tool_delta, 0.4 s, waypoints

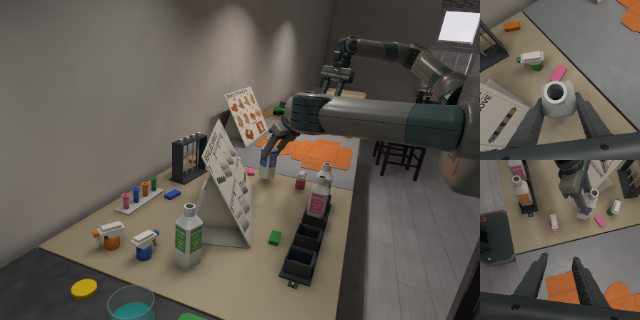R 381 249 1347, -24 94 -25, -73 0 69, 47. L 161 438 1233, -30 87 40, 79 0 61, 54. Base. Camera 563, 3 36 93, 100 -9 0

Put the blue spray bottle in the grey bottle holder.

R500500500 L434433419527500453496 B500500500
